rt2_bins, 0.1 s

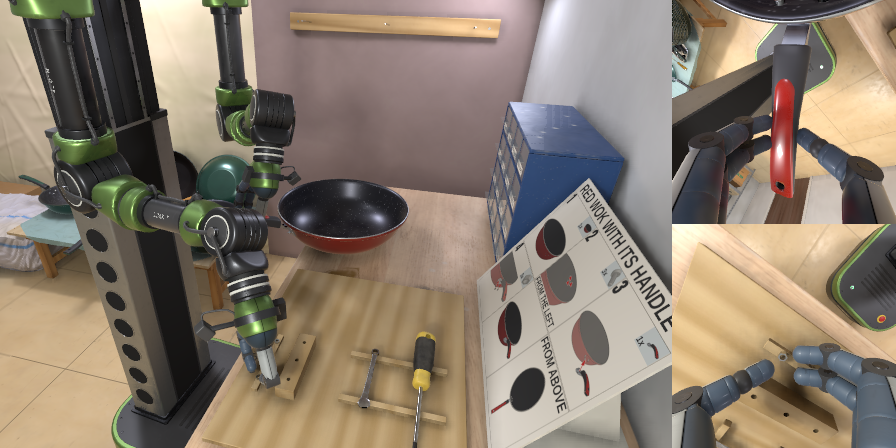R 440 -340 899, 4 -4 -100, -72 69 -6, 16, tips 0 -17 129, 12 17 131, -12 16 131. L 253 -51 1001, -44 0 -90, 66 -67 -33, 22, tips 0 20 144, 12 -19 146, -12 -18 146. Base. Camera 699 -742 1439, -29 82 -49, 94 34 2

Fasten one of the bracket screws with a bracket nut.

0 128 128 128 128 128 128 221 128 128 128 128 128 128 128 128 128 128 128 128 128 128 128 240 128 128 128 128 128 128 128 128 128 128 128 128
